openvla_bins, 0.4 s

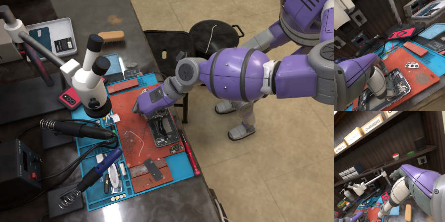R -109 -477 688, 6 100 -4, -98 6 -20, 96, tips 15 -12 123, 21 106 124, 4 106 125, -13 107 122. L -49 7 769, -5 48 88, 96 -21 17, 11, tips 18 -28 107, 18 -63 107, 6 -45 63, -10 -43 56. Camera 676, 1 -51 -86

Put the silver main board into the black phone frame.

128 128 128 128 128 128 255 128 128 128 128 128 128 128 128 128 128 128 128 130 126 127 127 127 126 34 128 128 128 127 127 128 128 128 128 128 128 128
